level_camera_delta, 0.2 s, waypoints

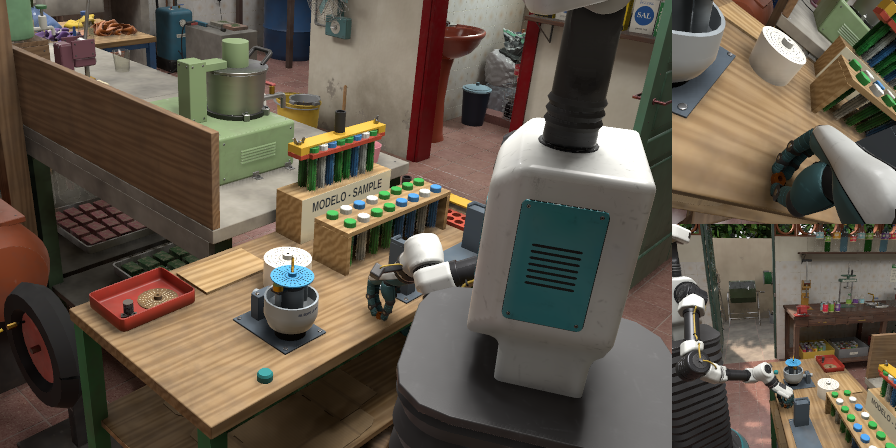R 151 866 1360, 0 100 0, -53 0 85, 9, tips 15 34 124, 24 58 126, 6 58 125, -10 40 60, -21 40 54. Base. Camera 881, 3 43 90, 100 -6 0

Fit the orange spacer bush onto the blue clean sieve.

R498487500500500500491t500509498i499494498m500496499r500500498l500500499 B500500500
